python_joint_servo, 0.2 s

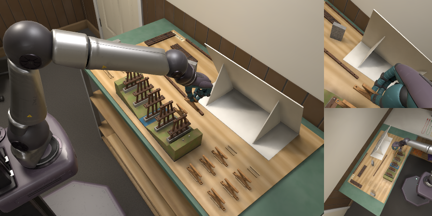R joints 44 22 26 92 7 35 -30, 577 -165 196, -2 -1 -100, 100 4 -2, 1, tips 15 39 125, 22 56 125, 5 55 124, -10 40 66, -21 39 59. Torso joints 601. Base. Camera 115 -631 861, 38 55 -74, 82 -58 0
arm.servo_j([0.767, 0.391, 0.450, 1.609, 0.129, 0.604, -0.526])
arm.gripper.move(0.001)
arm.move_thumb(0.015, 0.039, 0.125)
arm.move_index(0.022, 0.056, 0.125)
arm.move_middle(0.005, 0.055, 0.124)
arm.move_ring(-0.010, 0.040, 0.066)
arm.move_little(-0.021, 0.039, 0.059)
torso.move(0.601)
base.move(0.000, 0.000, 0.000)

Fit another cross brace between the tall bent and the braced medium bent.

arm.servo_j([0.687, 0.260, 0.451, 1.717, 0.112, 0.608, -0.410])
arm.gripper.move(0.000)
arm.move_thumb(0.015, 0.050, 0.121)
arm.move_index(0.021, 0.050, 0.123)
arm.move_middle(0.004, 0.050, 0.121)
